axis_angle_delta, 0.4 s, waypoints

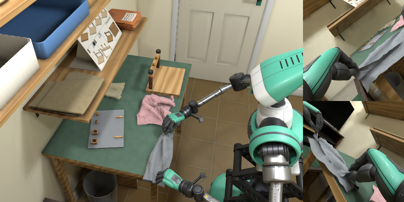R 552 -36 39, 43 54 -72, 45 57 69, 0, tips 13 39 125, 20 51 126, 4 49 125, -13 47 122, -28 49 110. L 514 265 49, 62 -22 -75, -70 28 -66, 0, tips 12 -46 123, 21 -49 125, 4 -50 127, -13 -47 122, -28 -49 110. Base. Camera 360 1049 1286, 19 -71 -67, -97 -26 0

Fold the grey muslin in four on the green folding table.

right position: -1.0 -0.1 -1.2; rotation: 0.74 -0.03 0.67 0.9; thumb: 0.3 2.2 -0.9; index: 0.0 -1.3 -0.5; middle: 0.0 -0.4 -0.2; ring: 0.0 0.0 0.0; little: 0.0 0.1 0.0
left position: -1.3 -0.2 -1.8; rotation: -0.76 -0.65 0.06 0.5; thumb: 0.5 -1.4 -0.6; index: -0.1 0.9 -0.4; middle: 0.1 0.8 -0.4; ring: 0.0 -0.1 0.0; little: 0.0 -0.1 0.0
base: 0.0 0.0 0.0
